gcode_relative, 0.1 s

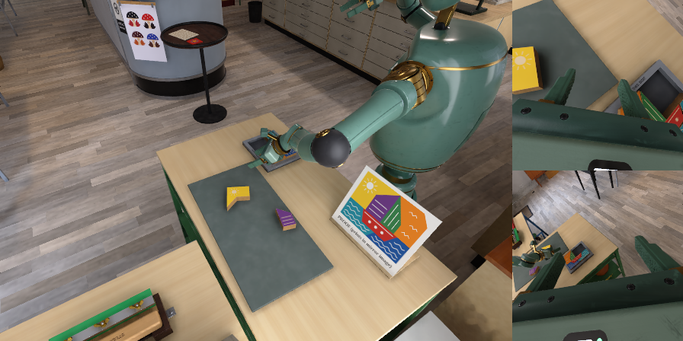R 417 -129 479, 65 58 -50, 61 -79 -12, 110. L 445 429 85, 70 22 -68, 31 -95 1, 67. Base. Camera -84 1096 849, 44 -56 -70, -79 -61 -1

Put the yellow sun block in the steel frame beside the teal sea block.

T2 G91 G1 X-7.5 Y23.1 Z-2.6 A0.2 B-0.3 C4.6 S67.3
